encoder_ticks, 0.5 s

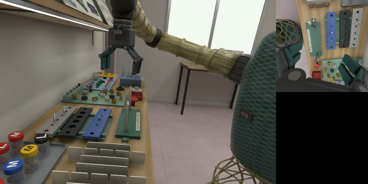R joints 107 43 95 113 -72 -101 7, 636 -112 200, 0 0 -100, 90 -43 0, 112. Torso joints 446. Base. Camera 616 493 315, -8 -95 -30, -100 6 7
3261,2534,3134,3331,1226,904,2132,112,446,0,0,2048

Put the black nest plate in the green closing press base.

3234,2517,3122,3316,1173,929,2069,71,446,0,0,2048
